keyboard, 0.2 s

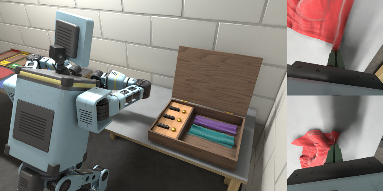R -317 841 1166, 0 100 4, -27 4 -96, 2. L -485 840 1259, 2 100 2, -46 3 -89, 3. Base. Camera 891, -2 56 83, 100 3 0

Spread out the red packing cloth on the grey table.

R> a8 f8 s14 k1 x2 L> a7 f7 s14 z3
